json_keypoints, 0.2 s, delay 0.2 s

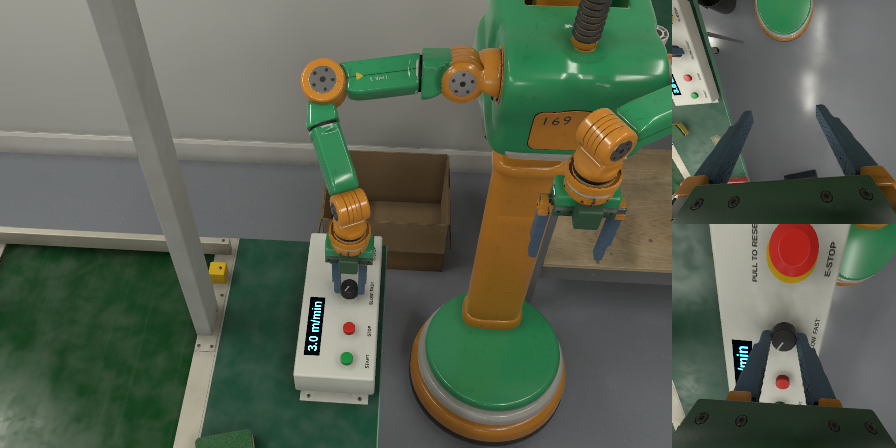R 256 -355 88, 0 -1 -100, 0 100 -1, 32. L 358 -35 370, 0 0 -100, 0 100 0, 80. Camera 1028 -288 1266, -61 -7 -79, -8 100 -2
{"right": {"points": [255.8, -353.2, 208.3, 256.2, -380.7, 88.7, 256.3, -329.0, 88.0]}, "left": {"points": [358.0, -35.1, 489.7, 357.8, 15.0, 369.8, 357.9, -85.0, 369.7]}}

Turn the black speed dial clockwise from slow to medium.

{"right": {"points": [257.0, -353.1, 207.9, 256.6, -374.6, 88.0, 256.7, -333.1, 87.7]}, "left": {"points": [358.1, -34.8, 489.7, 358.0, 15.1, 369.7, 358.1, -84.9, 369.7]}}
